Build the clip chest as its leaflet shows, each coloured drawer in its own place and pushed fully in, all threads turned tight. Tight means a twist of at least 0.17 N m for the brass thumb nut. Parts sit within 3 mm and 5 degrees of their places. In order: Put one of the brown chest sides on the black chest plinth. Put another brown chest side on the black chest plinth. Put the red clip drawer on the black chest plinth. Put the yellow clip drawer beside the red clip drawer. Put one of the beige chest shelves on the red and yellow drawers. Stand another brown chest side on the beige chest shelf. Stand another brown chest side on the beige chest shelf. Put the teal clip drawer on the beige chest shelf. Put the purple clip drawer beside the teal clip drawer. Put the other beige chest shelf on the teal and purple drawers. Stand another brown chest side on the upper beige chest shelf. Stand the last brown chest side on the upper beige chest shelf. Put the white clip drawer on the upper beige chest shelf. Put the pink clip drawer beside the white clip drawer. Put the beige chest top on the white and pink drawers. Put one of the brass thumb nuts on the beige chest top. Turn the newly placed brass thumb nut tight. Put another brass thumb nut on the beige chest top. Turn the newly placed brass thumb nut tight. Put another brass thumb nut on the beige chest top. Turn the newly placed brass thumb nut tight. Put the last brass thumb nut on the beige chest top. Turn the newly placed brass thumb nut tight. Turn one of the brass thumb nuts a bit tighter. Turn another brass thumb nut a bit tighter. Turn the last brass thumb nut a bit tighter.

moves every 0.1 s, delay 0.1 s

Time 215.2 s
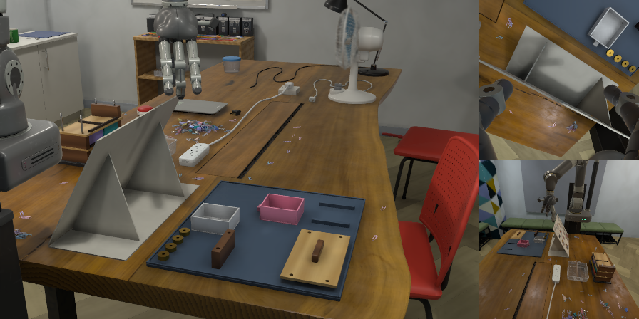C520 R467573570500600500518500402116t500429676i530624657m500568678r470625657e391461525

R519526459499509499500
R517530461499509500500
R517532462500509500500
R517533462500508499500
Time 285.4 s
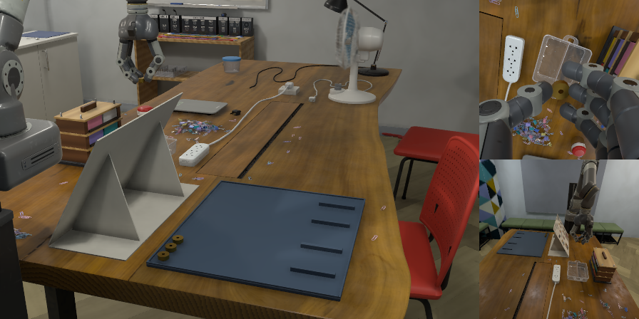C520 R428587656500600499400500495019t500480675i530511676m500522679r470512676e394482571

R468518540501465500500e497524526
R467519539501464500500e496526527
R465519538501463500500
R470516532501468500500
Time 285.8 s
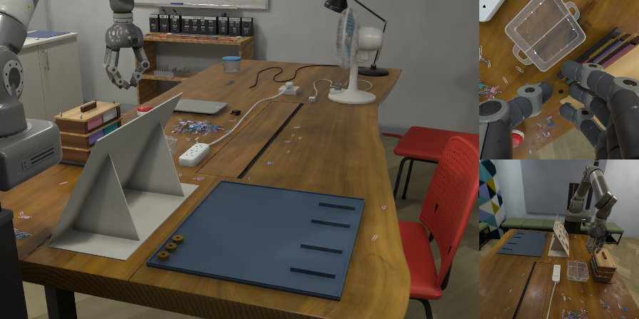C520 R413595674500600499418500443019t500480675i530511676m500522679r470512676e393494583

R477513522501477500500
R482510516501482500500
R483509514501483500500t500507498m500485495e504513509
R485508513501485500500e515513507
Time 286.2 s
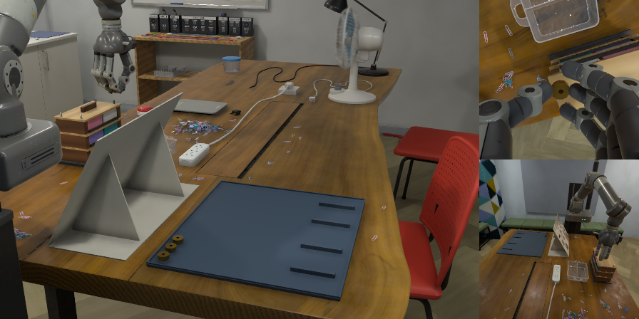C520 R404599682501600499438500422019t500480675i530511676m500522679r470512676e392501588

R487507511501487500500e523514506
R492504508501491501500e520512504
Re510506502
Rt500506498i500501500m500487495r500501500
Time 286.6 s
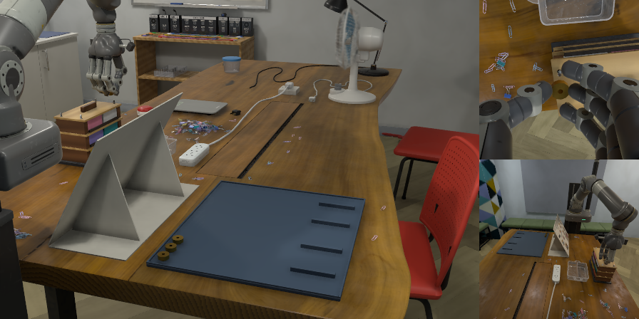C520 R400602686500600500452500412019t500479676i530511676m500522679r470512676e400507590

Rt500504499i500503501m500490497r500503501
Rt500503499m500491497
R500502499498500500500e507506502
R503505498496500502500e520517505
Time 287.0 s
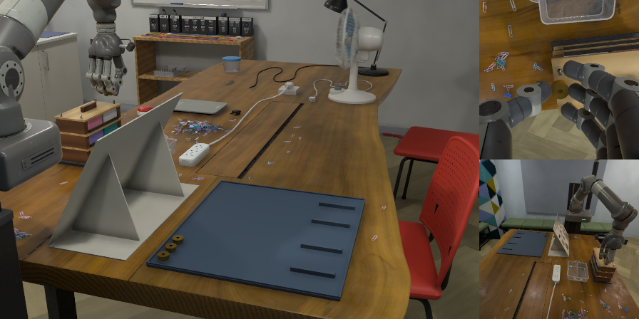C520 R399602686500600499452499412020t500478676i530514677m500522679r470515677e401508591

R507507498495500503500e526524506
R508508498496500502500t500505498m500491497e523524505
R505508499498500501500e515517504
R502507499e508509502
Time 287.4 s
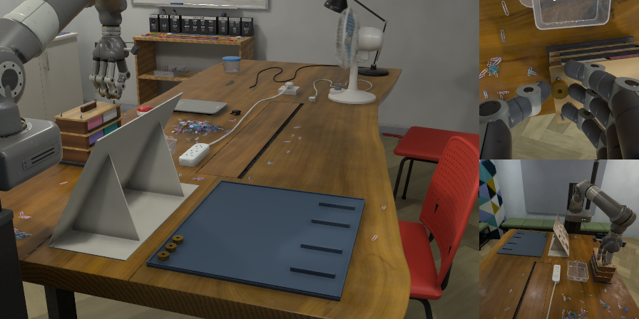C520 R402606685497600493452493413020t500478676i530514677m500521678r470515677e411517593

R500505500t500505499
R500506499502500499500
R499504499504500498500
R499503498505500497500
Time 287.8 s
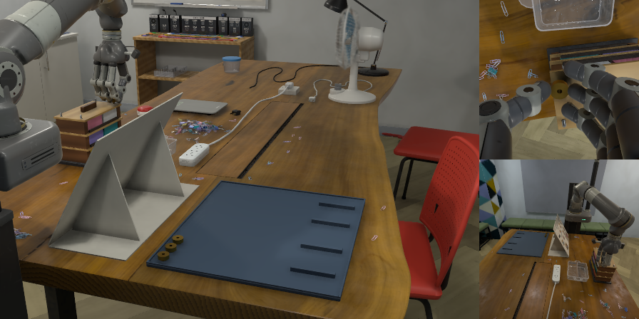C520 R402608685498600496452496412020t500478676i530514677m500521678r470515677e412516591

R499502498504500498500
hold
Rm500492498
Rt500507498
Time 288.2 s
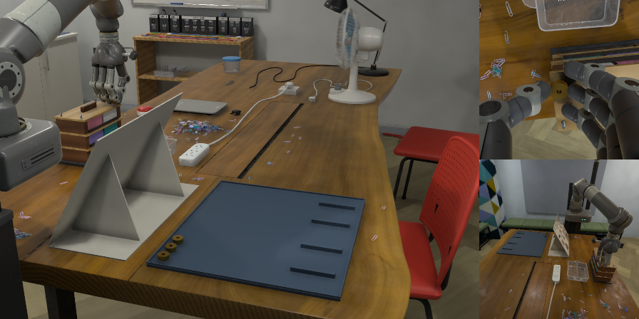C520 R402609684500600500452500412020t500477677i530514677m500521678r470515677e413514590

Ri500499500m500491498r500499500
R500501500500505500500t500508497m500492498
R499502500500512500500
R499502500500522500500t500507498
R499502500500532500500t500505498i500501500m500493498r500501500
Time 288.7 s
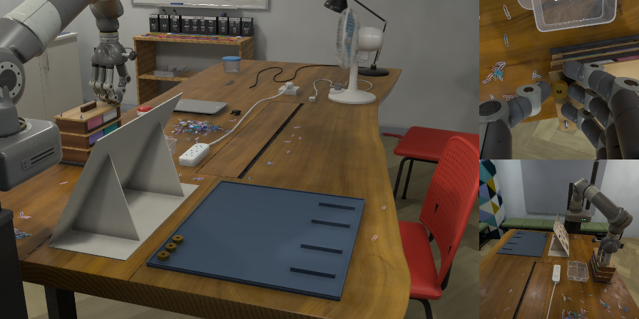C520 R402609684500600500444500417020t500478676i530513677m500521678r470514677e413514590

R499502500500541500500e489494501
R499502500500548500500e477489502
R499502500500551500500t500505499e472488502
R500501501500552500500t500506498m500492497
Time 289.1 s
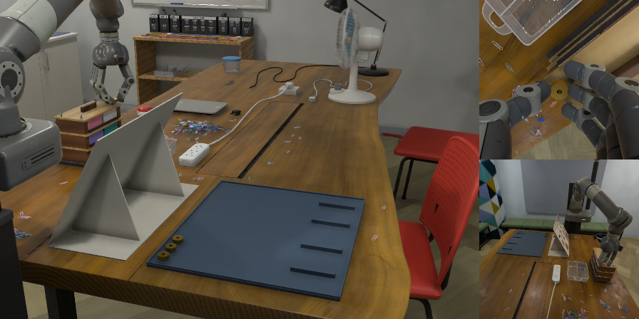C520 R402609684500600500404500472020t500477676i530514677m500521678r470515677e404509590

R500501501500552500500t500508498i500499500m500491497r500499500
R500501501500552499500
R500501501500552499500
R500501501500552500500t500507498m500492498
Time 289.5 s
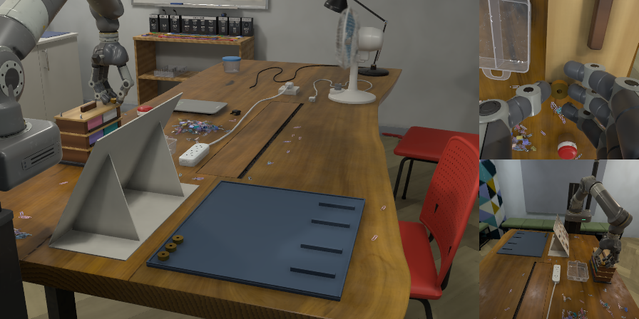C520 R402609684500600500413500549020t500478676i530514677m500521678r470514677e399508591

R500501501500551500500
R500501501500551500500t500506498
R501501501501552500500t500505498i500501500m500493498r500501500
R501501501500552500500
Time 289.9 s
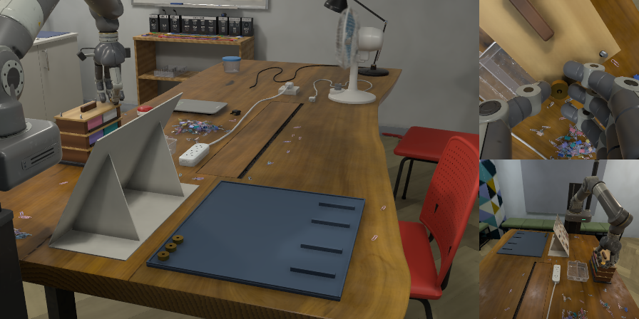C520 R401609684500600500473500596020t500478676i530513677m500521678r470514677e394507591

R501501500500552500500
R501501500500552499500t500506498m500492498
R501501500500551499500t500508498i500499500m500491498r500499500
R501501500500552500500m500490497
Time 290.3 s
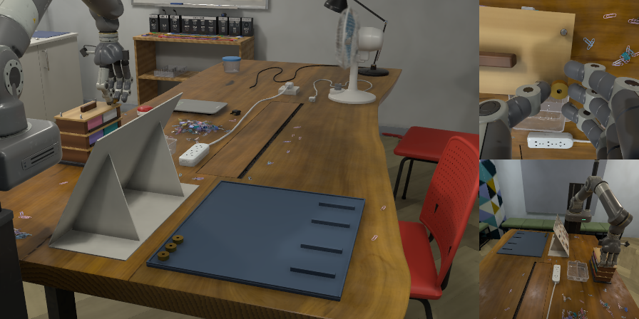C520 R401609684500600500550500587020t500477676i530514677m500521678r470515677e389507592

R501501500500553500500
R501501500500554500500m500492498
R501501499500554500500t500507498
R501501499500554500500t500506498i500501500r500501500
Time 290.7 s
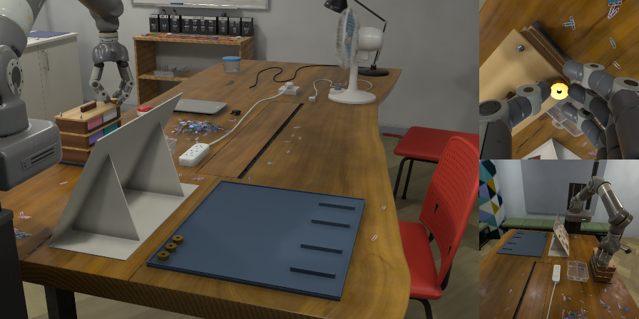C520 R401609685500600500597500522020t500478676i530513677m500521678r470514677e383508593

R501501499500554500500t500505498m500493498
R501501499500554500500
R500501499500554500500
R500501499500554500500t500506498m500492497
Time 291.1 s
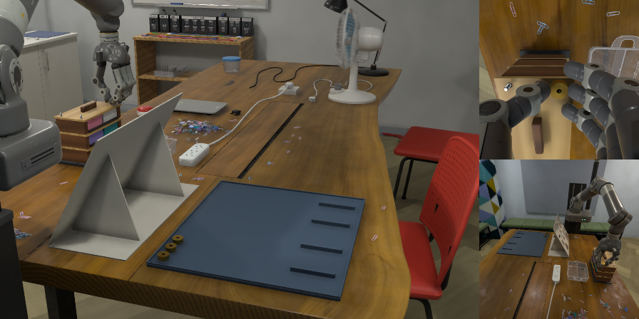C520 R402609685500600500588500452020t500477676i530514677m500521678r470515677e379509593

R500501499500553500500t500507498i500499500
R500501499499553500500t500508498m500491498r500499500
R500501500499554500500
R499501500500554500500m500492498
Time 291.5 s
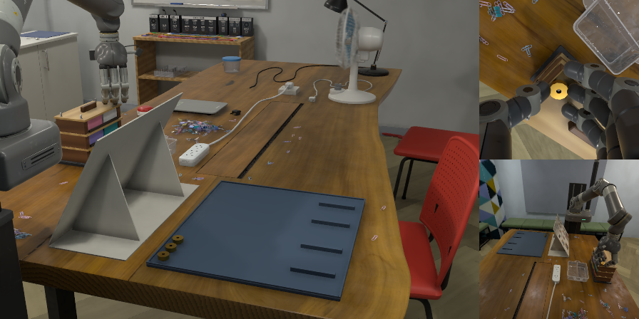C520 R402609684500600500513500401020t500477676i530513677m500520678r470515677e372512595

R499501500500553499500
R500501500500544500500t500506498i500501500m500492497r500501500
R500501500500533500500t500505498
R499501500500519500500t500504499m500493498
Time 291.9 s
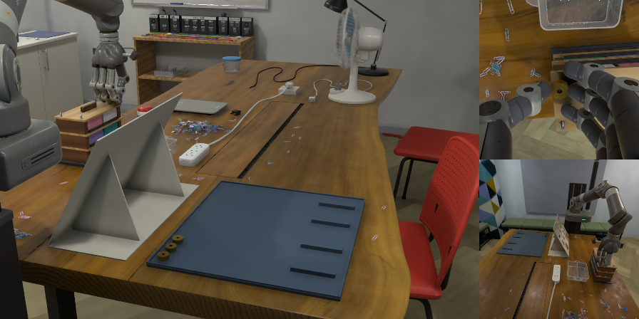C520 R402609684500600500444500417020t500478676i530513677m500521679r470514677e366515595

Ri500501500
Rt500505498
Rt500506498m500492498
Rt500505498m500493498
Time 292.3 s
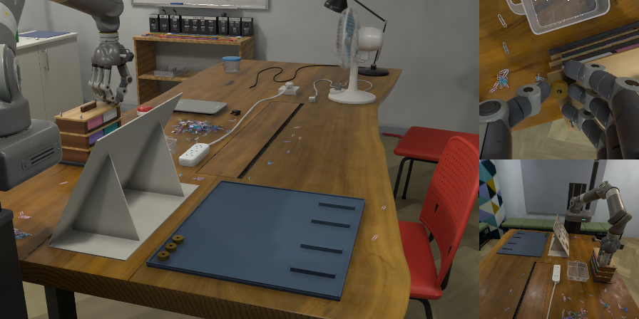C520 R402609684500600500435500424020t500478676i530514677m500521678r470515677e366516595

R499500500500496500500t500502499m500497499
R499499500500490500500t500499500m500501500
R500499500500480500500t500498500i500502500m500502500r500502500
R500499500500469500500t500497500i500504500m500504500r500504500
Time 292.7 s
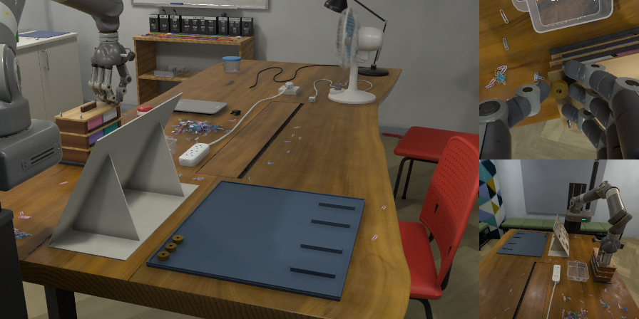C520 R402609684500600500448500414023t500476676i530515677m500522679r470515677e367515595

R500499500500458500500t500496500i500505500m500504500r500505500
R500500500500451500500t500496500i500508501r500507501
R501500500500448500500i500507501r500507501
R500500500500446500500i500506501
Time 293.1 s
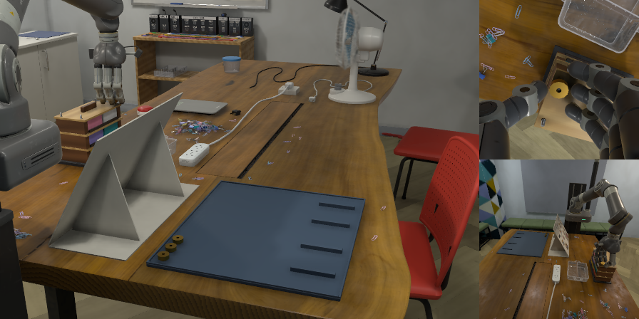C520 R402609684500600500517500402030t500472677i530522678m500526679r470522677e372512594

R500499500500446500500
R500499500500447500500t500500499
R500500500500447500500
R500500500500447500500r500501500
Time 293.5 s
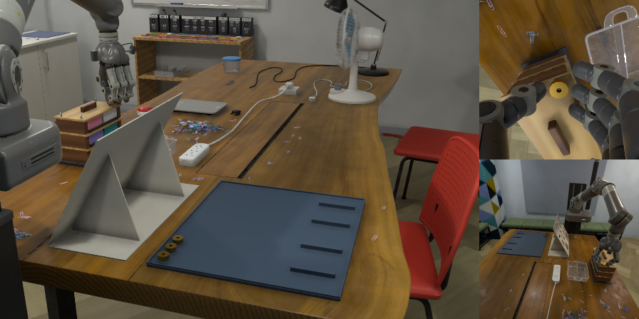C520 R402609685501600500584500446031t500472676i530525678m500526679r470525678e378509593

R500499500500446500500
R500500500500446500500
R500500500499447500500
R501500499499447500500
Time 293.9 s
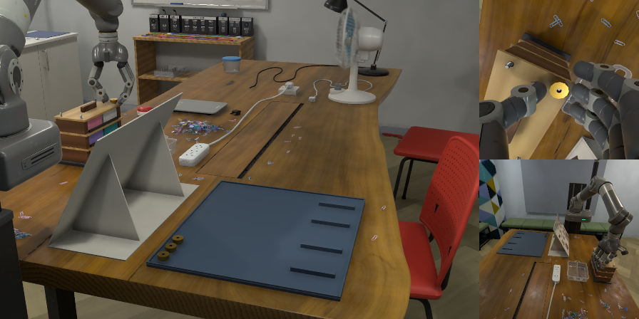C520 R402609685501600500599499516031t500472676i530525678m500526679r470526678e382508593

R500500499500447501500
R500500500500447501500
R501499500500447500500
R500500500500448500500
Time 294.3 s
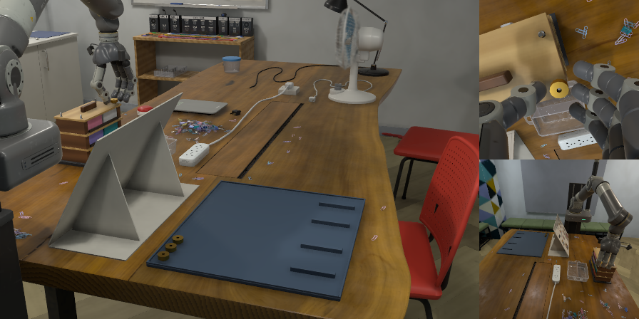C520 R402609684500600500546500589031t500472676i530525678m500526679r470526678e390507592

R500500500500449500500
R500500500500449500500
R500500500500449500500
R500500500499450500500
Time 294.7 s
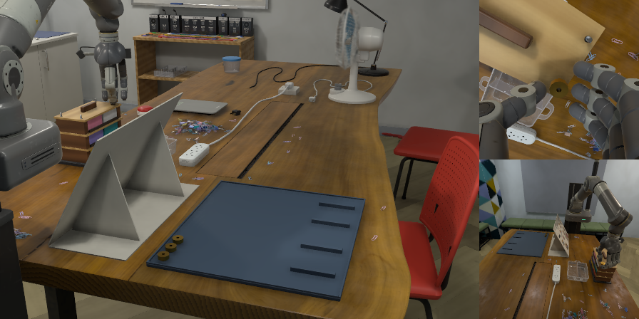C520 R402609685500600501469500595031t500472676i530525678m500526679r470526678e395507591

R500500500499450500500
R500500500500449500500
R500500500500449500500
R501500500500449500500
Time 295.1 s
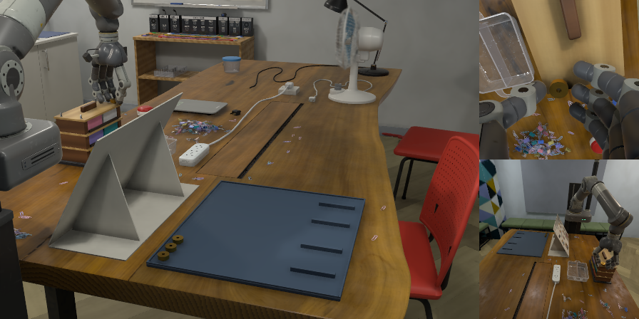C520 R402609684500600500411500546031t500472676i530525678m500526679r470526678e399508591

R500500500500449500500
R500500499500449500500
R500500499500449500500
R500500500500449500500
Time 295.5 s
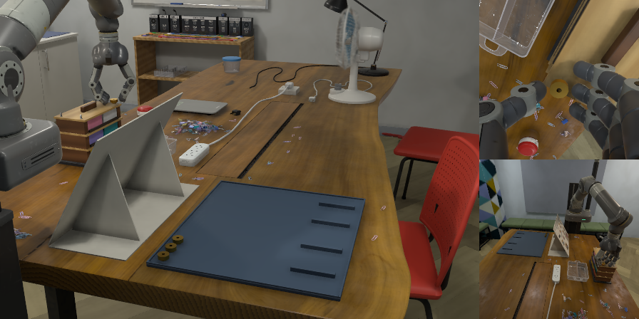C520 R402609684500600500405500469031t500472676i530525678m500526679r470526678e404509590

R500500500500451500500e514505499
R500500500500458500500
R501500500500465500500
R499501500500473500500
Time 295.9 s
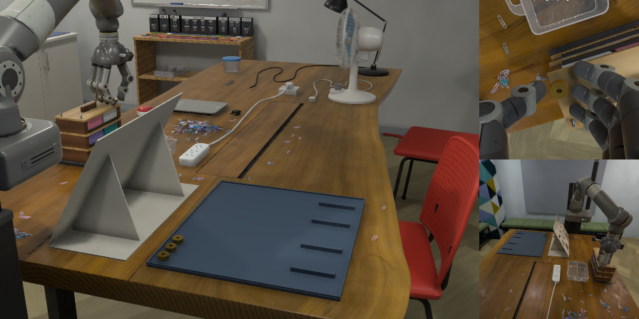C520 R402609684500600500444500417031t500472676i530525678m500526679r470526678e408511590

R500502500500482500500
R501501500500491500500
R500500500
R499499500500500500500
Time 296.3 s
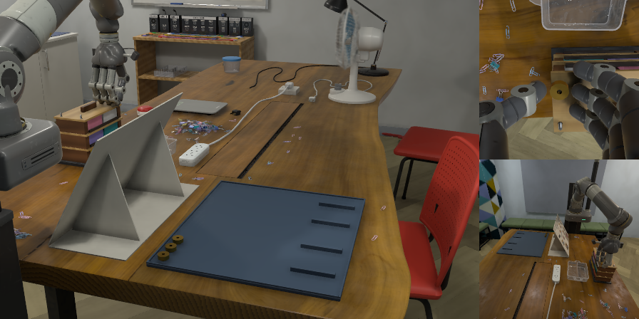C520 R402609684500600500459500409031t500472676i530525678m500526679r470526678e409511590

hold
Rt500504500i500495500m500494499r500496500
R500500500500502500500
R500500500500506500500t500504500i500495500m500494499r500496500
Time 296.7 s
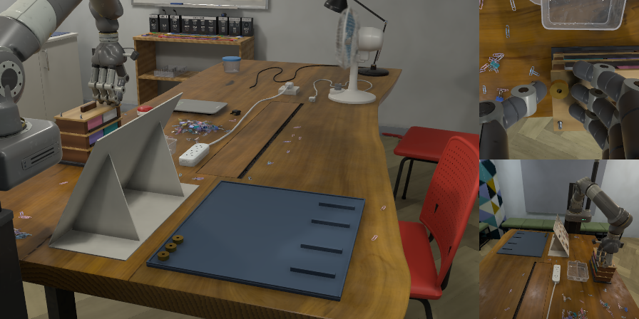C520 R402609685500600500458500409025t500474676i530522678m500523678r470523678e409511590

R500500500500515500500t500504500i500495500m500495500r500496500
R500499500500526500500t500504500m500500501r500496500
R500500500500536500500t500504500r500496500
R500500500500542500500t500502499i500499499m500498499r500500499
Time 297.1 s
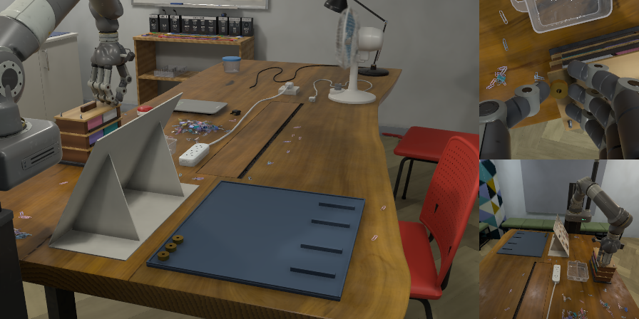C520 R402609684500600500434500425021t500477676i530518678m500522679r470520678e408511590

R500500500500547500500t500505498i500498499m500495498r500499499
R500500499500550500500t500508497i500497498m500493497r500498499e487495501
R500500500500551500500
R500499500500551500500t500508497i500497499m500493497
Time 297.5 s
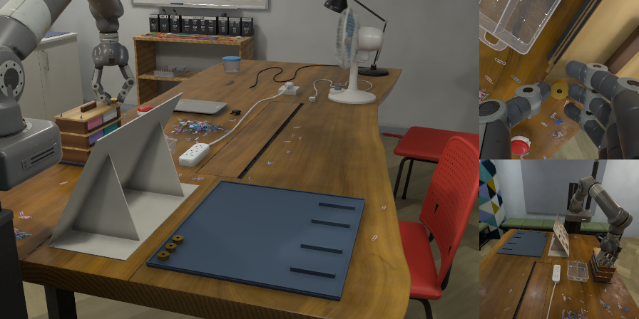C520 R402609685500600500400500499020t500478675i530515677m500521678r470517677e402509591

R500499500500551500500m500492498r500498500
R499500500500551500500
R499499500500550500500t500507498
R500499500500550500500i500499500
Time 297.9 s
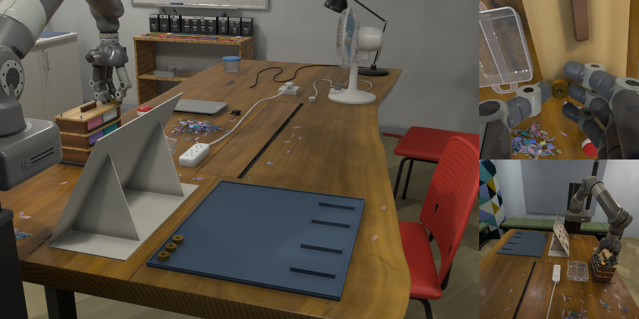C520 R402609684500600500428500570019t500479675i530514676m500521678r470516677e398508591

R500500500500551500500t500508498
R500499500500551499500
R500499500500551499500m500491497
R500500501501551500500i500499500r500499500
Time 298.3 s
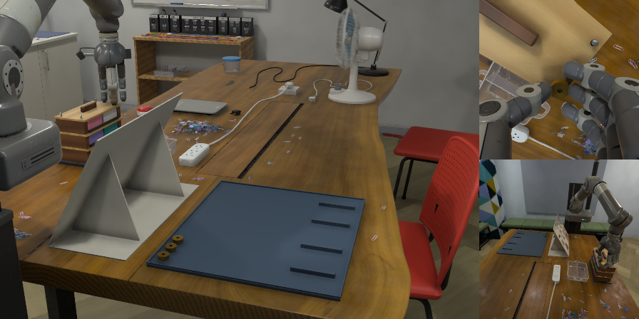C520 R402609684500600500499500600019t500479676i530513676m500521679r470515677e392507592

R500500501501551500500
R500499500500552500500
R500500500500553500500
R501500500500553500500
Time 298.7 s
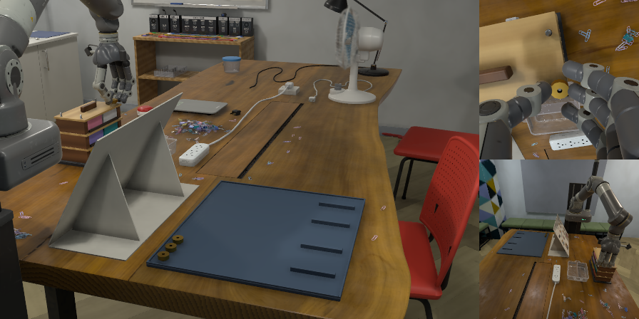C520 R401609684500600500571500570019t500479676i530512676m500521678r470515677e387507592

R501499500500553500500
R501500500500553500500t500507498i500501501m500492498r500501500
R501500500500553499500
R501500500500553499500
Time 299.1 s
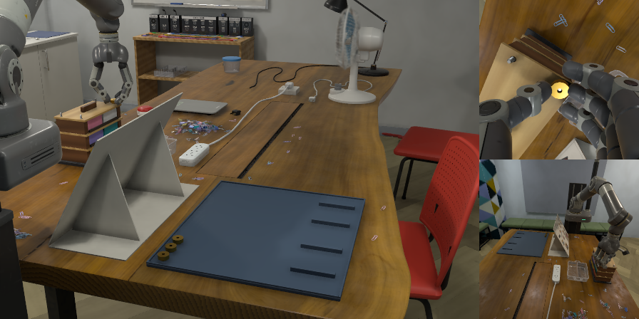C520 R401609684500600500600500496019t500478676i530513677m500521679r470515677e381508593

R501500500500554500500t500507498
R501500500500554500500t500506498
R501500500500553500500t500505498
R501500499500553499500i500501500m500493498r500501500
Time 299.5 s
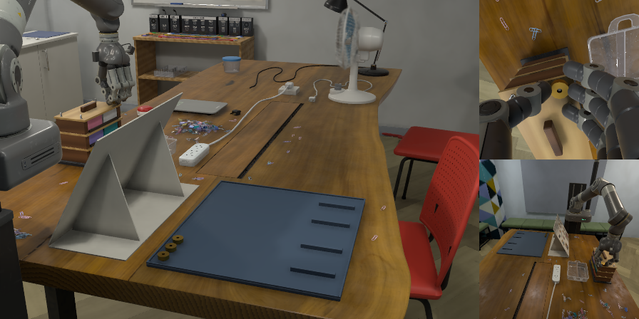C520 R402609685500600500565500424019t500478676i530513677m500521679r470515677e376510594

R500500499500553499500
R500500500500553500500
R501500500500553500500t500506498
R501500499500553500500t500507498i500499500r500499500
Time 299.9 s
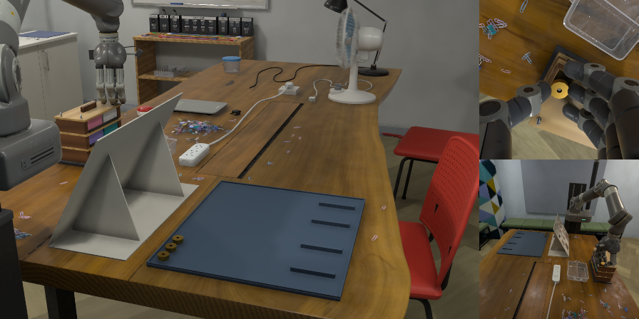C520 R402609685500600500488500401019t500478676i530514677m500521679r470516677e369513595

R500499499500547500500m500492497
R500500500500537500500
R500500500500523500500
R500499499500510500500
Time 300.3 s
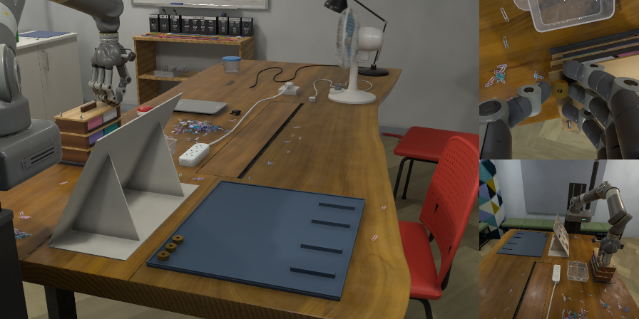C520 R402609685500600500437500423019t500479676i530513677m500521679r470515677e365516596

hold
Rt500506498
Rt500505498
R500499500500497500500t500503499m500496499
R500498500500492500500t500501500m500500501
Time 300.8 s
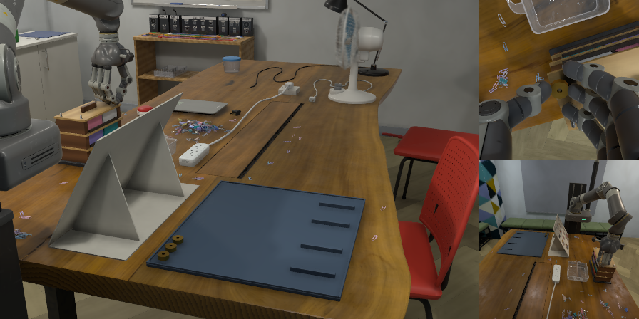C520 R402609685500600500435500424019t500478676i530513677m500521679r470515677e365516596

R500498499500484500500t500499500i500502500m500502500r500502500
R500499499500473500500t500497500i500503500m500503500r500503500
R500500500500462500500t500496500i500505500m500504499r500505500
R500500500500453500500t500494499i500510500m500505499r500507500
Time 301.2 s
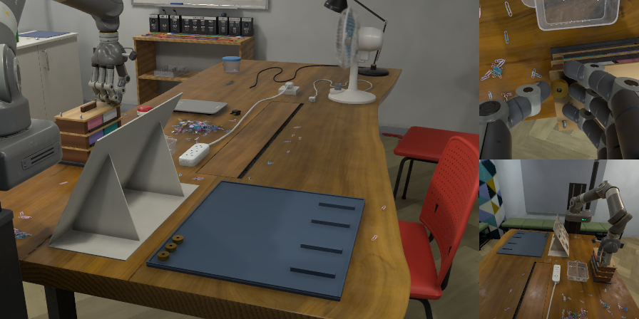C520 R402609684500600500463500407023t500476676i530515677m500523679r470517677e368514595

R500500500500448500500t500495500i500509501m500502499r500507501
R500499500500447500500t500498500i500507501
R500499500500446500500i500504501r500503501
R500500500500446500500
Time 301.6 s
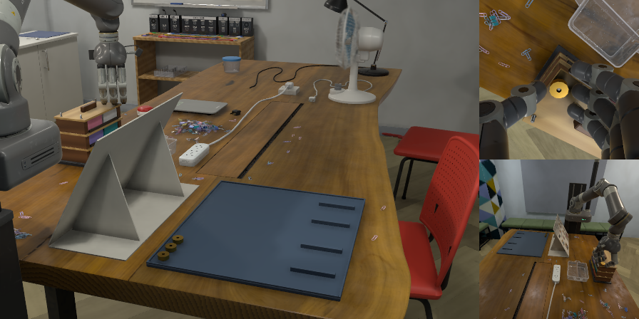C520 R402609684500600500531500405031t500472676i530523678m500526678r470524677e372511594

R500500500500447500500
R500500500500447500500
R500499500500446500500r500501500
R500499499500446500500
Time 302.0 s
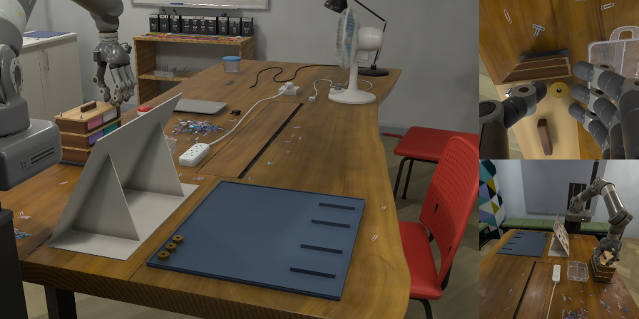C520 R402609685500600500591500459030t500472676i530525678m500526678r470525678e378509593

R500500499500447500500
R500500500499447500500
R500500500499447500500
R500500500500447501500
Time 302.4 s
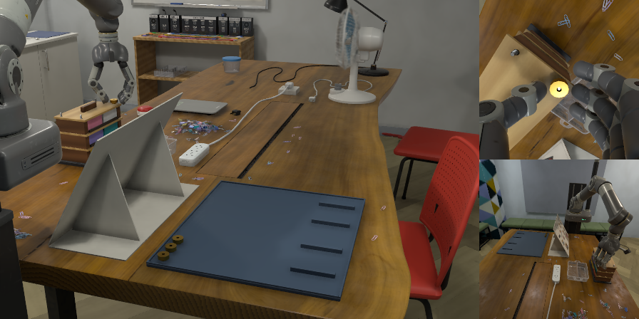C520 R402609684501600500592499540030t500472676i530525678m500526678r470526678e384507592

R500500500500447501500
R501499500500448500500
R500500500500449500500
R500500500500449500500
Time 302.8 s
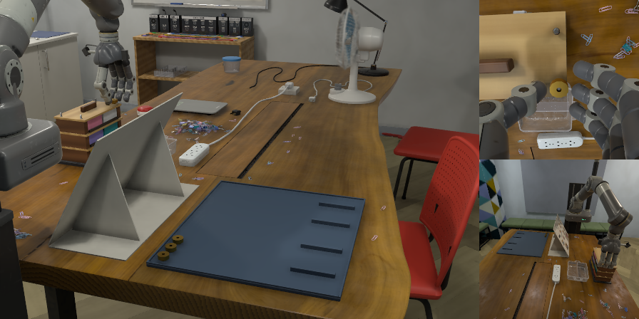C520 R402609685500600500534500594030t500472676i530525678m500526678r470526678e390507592

R500500500500449500500
R500500500500450500500
R500500499500450500500
R500500499500449500500
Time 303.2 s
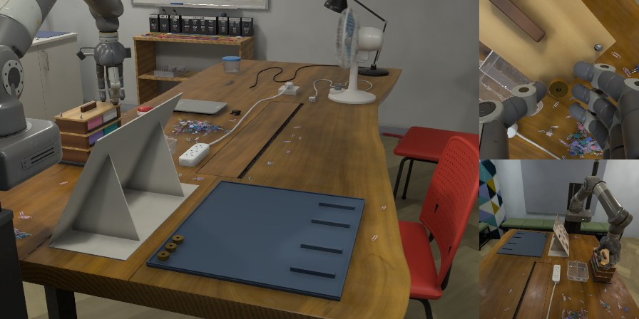C520 R402609685500600500449500586030t500472676i530525678m500526678r470526678e396507591

R501500500500449500500
R500500500499449500500
R500500500500449500500
R500500500500449500500
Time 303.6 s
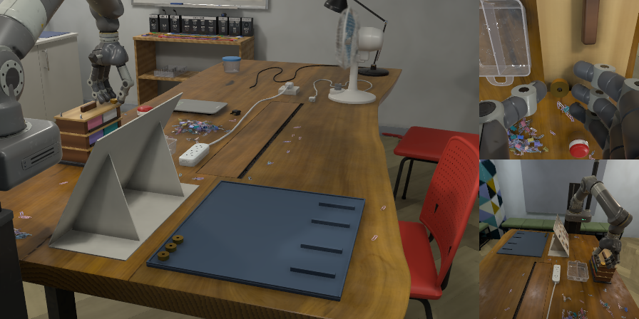C520 R401609684500600500403500524030t500472676i530525678m500526678r470526678e401508591

R500500500500449500500
R500500500500449500500
R500500500500450500500e512505499
R500500500500455500500
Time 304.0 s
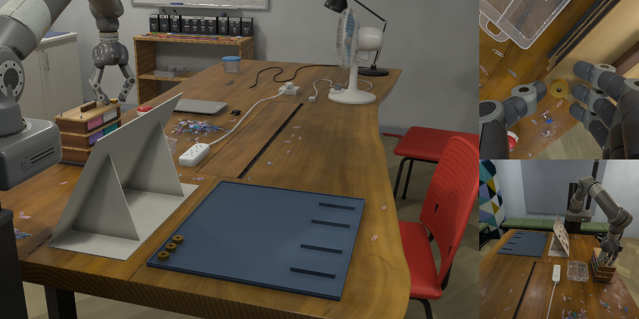C520 R402609684500600500410500456030t500472676i530525678m500526678r470526678e404509590

R500500500500462500500
R500501500500471500500e508503500
R500502500500479500500
R501501500500488500500
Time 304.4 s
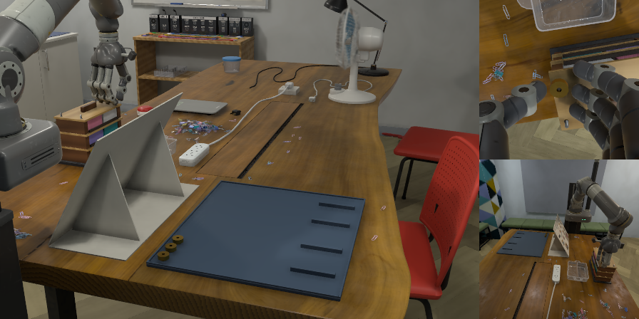C520 R401609684500600500453500412030t500472676i530525678m500526678r470526678e409511590

hold
hold
hold
R500500500500502500500t500503500i500497500m500497500r500498500
